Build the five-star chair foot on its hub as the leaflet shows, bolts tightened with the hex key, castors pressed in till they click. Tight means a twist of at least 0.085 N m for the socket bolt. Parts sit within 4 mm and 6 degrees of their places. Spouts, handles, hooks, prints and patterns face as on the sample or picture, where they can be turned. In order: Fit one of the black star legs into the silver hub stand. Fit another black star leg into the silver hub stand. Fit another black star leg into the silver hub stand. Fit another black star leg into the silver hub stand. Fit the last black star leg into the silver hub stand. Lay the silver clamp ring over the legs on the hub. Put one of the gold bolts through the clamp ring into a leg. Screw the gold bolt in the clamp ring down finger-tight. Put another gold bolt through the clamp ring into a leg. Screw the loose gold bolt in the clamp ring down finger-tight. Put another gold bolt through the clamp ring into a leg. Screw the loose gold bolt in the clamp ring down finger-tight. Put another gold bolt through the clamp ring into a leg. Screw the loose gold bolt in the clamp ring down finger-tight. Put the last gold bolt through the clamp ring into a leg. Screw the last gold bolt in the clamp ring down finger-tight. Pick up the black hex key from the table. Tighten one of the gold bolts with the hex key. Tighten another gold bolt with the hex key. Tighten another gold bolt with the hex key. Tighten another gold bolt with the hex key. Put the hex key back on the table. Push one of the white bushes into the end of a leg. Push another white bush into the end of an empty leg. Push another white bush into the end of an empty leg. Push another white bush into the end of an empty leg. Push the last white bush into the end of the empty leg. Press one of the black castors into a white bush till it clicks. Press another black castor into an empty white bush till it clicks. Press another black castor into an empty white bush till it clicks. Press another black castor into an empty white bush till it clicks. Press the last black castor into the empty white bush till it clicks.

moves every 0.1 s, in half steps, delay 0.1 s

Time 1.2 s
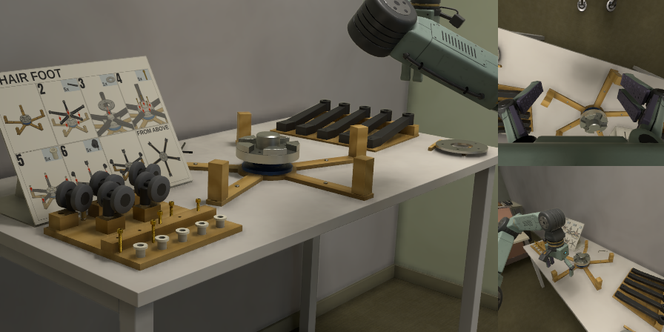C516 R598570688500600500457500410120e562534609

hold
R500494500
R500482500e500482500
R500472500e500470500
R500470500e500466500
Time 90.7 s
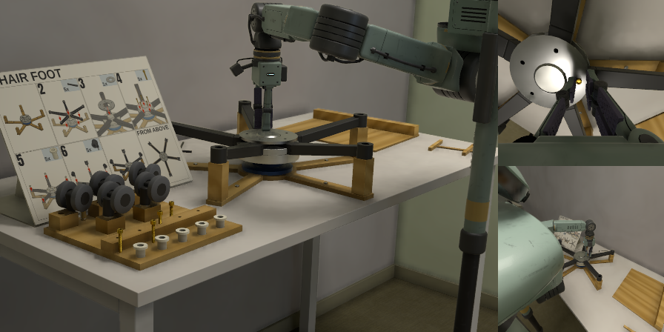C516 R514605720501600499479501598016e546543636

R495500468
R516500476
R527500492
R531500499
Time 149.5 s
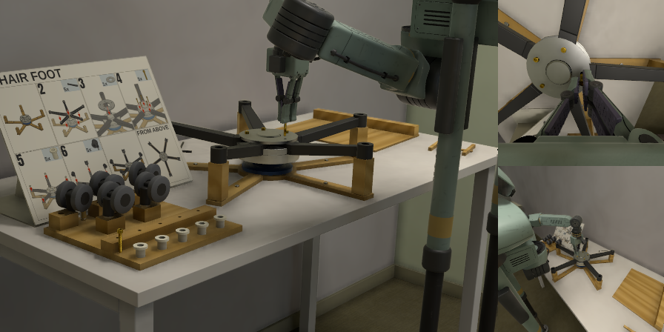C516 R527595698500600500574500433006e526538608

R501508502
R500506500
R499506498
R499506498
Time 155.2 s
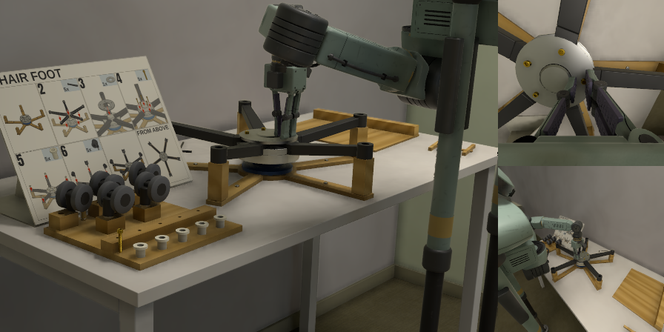C516 R526604699501600500575499434016e524541609

R489504483
R522502491
R543502504
R540500515
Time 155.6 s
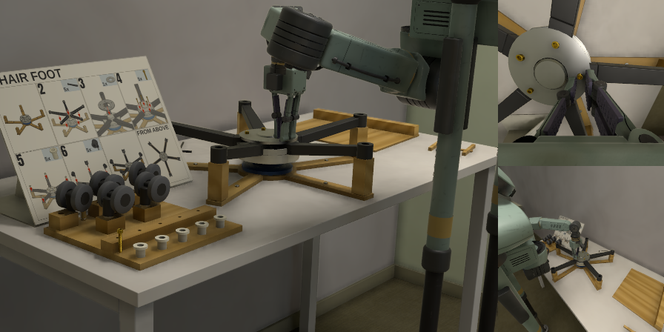C516 R527604697499600501575501434018e526541606

R521500529
R500500535
R479498521
R474500497
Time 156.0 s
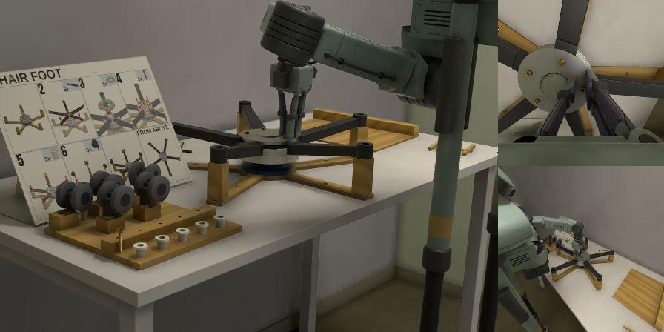C516 R529604702500600500575500434017e523540611

R472502483
R475502480
R469502480
R468502483
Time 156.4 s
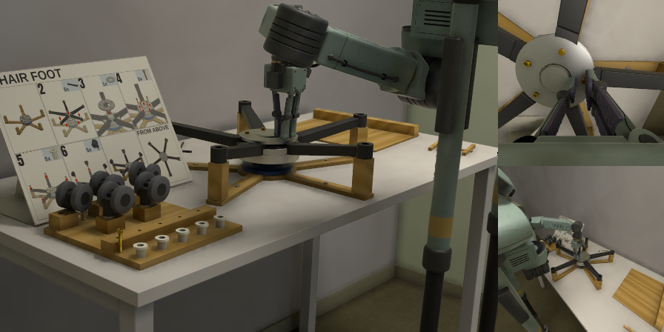C516 R526604699501600500575499434016e524541609

R489502483
R522502491
R543502506
R540500515
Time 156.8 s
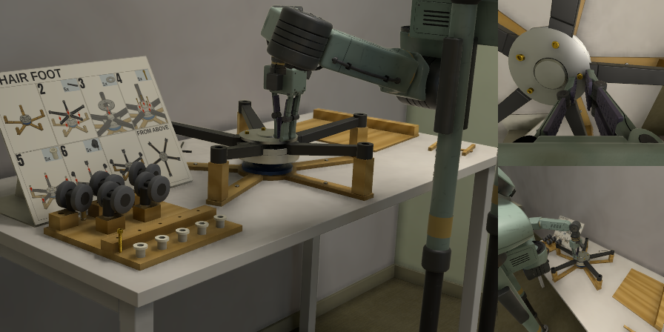C516 R526604696500600500575501434017e526542606

R521500529
R498500536
R479500521
R474502497
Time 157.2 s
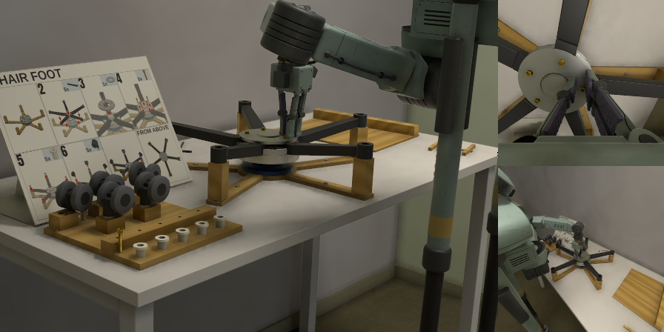C516 R529604702500600499575500434017e523540611

R472502483
R475500480
R470500482
R468502483
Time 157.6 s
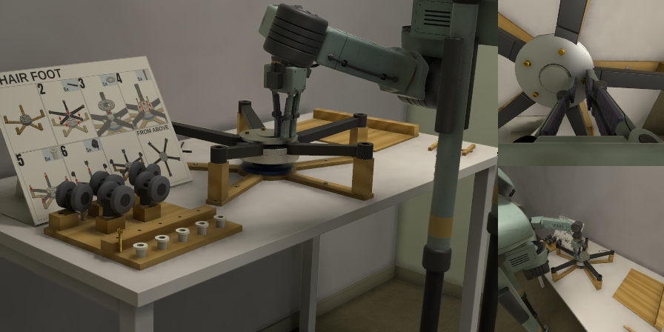C516 R526604699501600500575499434016e524541609

R489500484
R523500493
R543500506
R542500515
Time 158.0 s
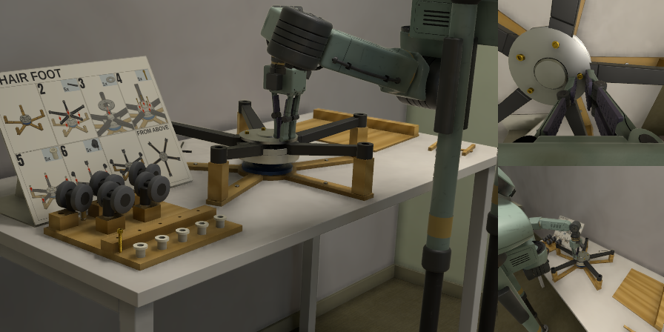C516 R527604697499600501575501434018e526541606

R525500520
R510500520
R500500513
hold
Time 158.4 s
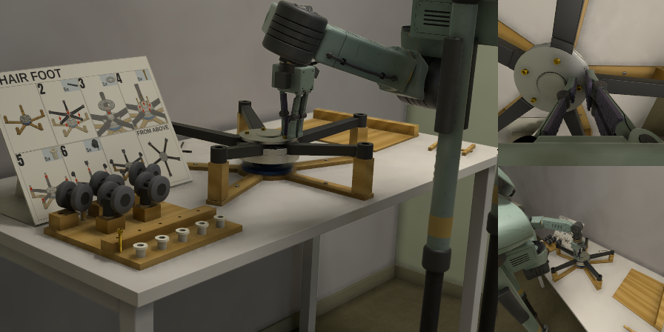C516 R530604701499600500575501433015e524540610

hold
hold
hold
R495500510
R488500516
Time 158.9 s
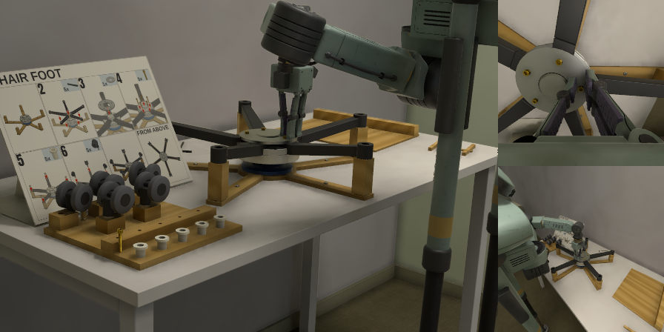C516 R529604701500600500575500434015e523540611

R481502506
R475500493
R472502483
R475502480
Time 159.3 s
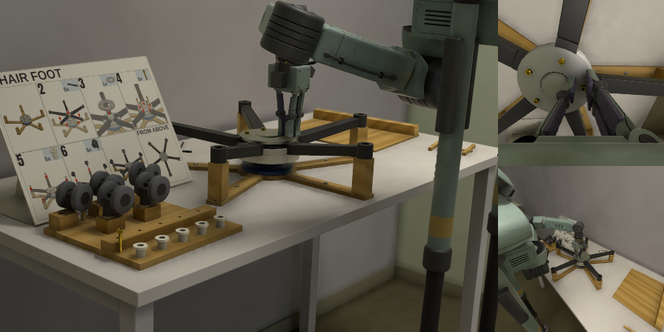C516 R528604701501600499575498434017e523541611

R470502482
R468500483
R492500486
R527500494
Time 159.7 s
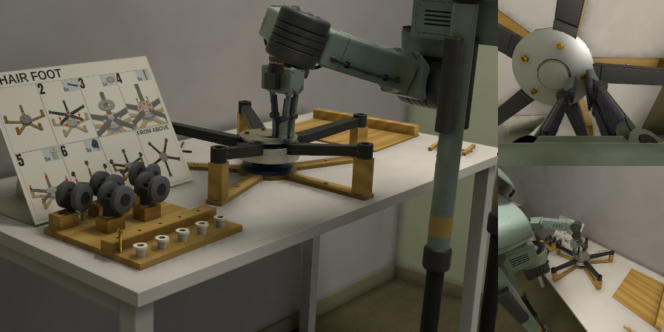C516 R524604696502600499575498433017e526542606

R546500507e504482505
R540500515
R523500520
R508500520
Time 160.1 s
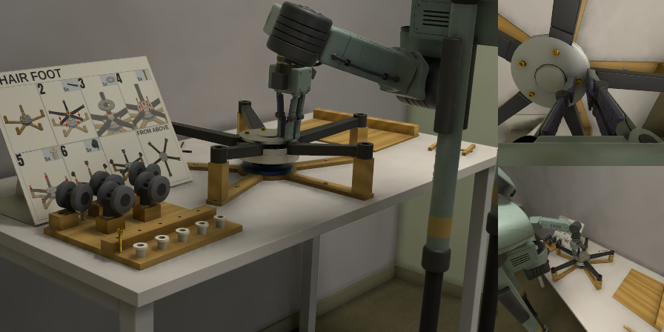C516 R529604699498600501575502434017e525540609

R500500513
hold
hold
hold
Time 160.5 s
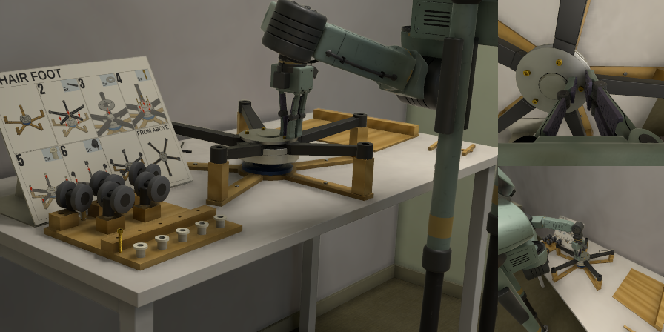C516 R529604701500600500575500434015e524539611

hold
R499488498
R496474493500500500505
R482462468500502500500
R465460439500504500500
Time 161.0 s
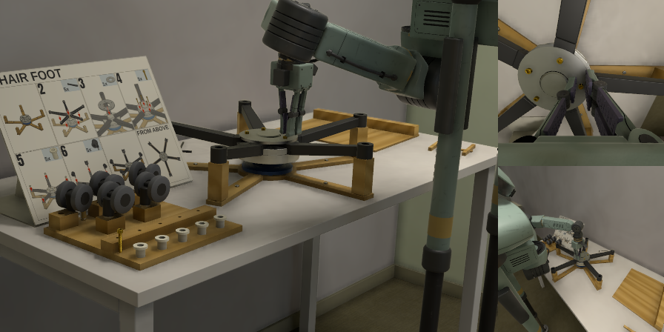C516 R529602700500600500575500434016e525539610

R448466409500506500500
R439474393500506500500
R434480384500506500500
R434484384498506501500
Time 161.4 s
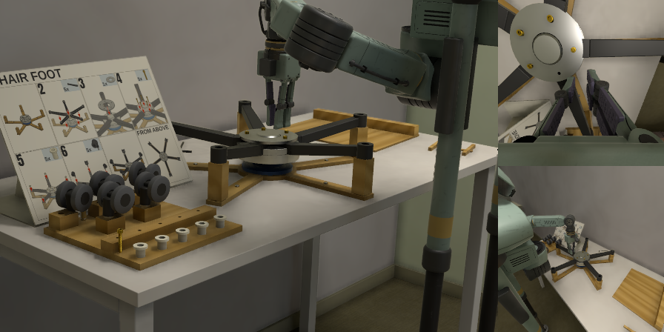C516 R520595684500600501572501431020e535542595

R433488382498508501500e564524443
R433490382498508501500e573492451
R433494380498508501500e566488461
R433498382498506501500e550504470
